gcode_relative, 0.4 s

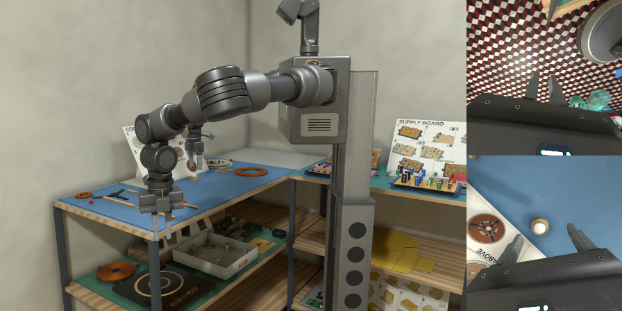R 496 -387 919, -1 -1 -100, -49 87 0, 88. L 499 400 913, 0 0 -100, -94 -35 0, 20. Base. Camera 304 1315 1312, 1 -98 -20, -100 -1 -1

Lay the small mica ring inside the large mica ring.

T1 G91 G1 X59.9 Y100.4 Z-2.6 A0.3 B-0.6 C0.3 S87.6
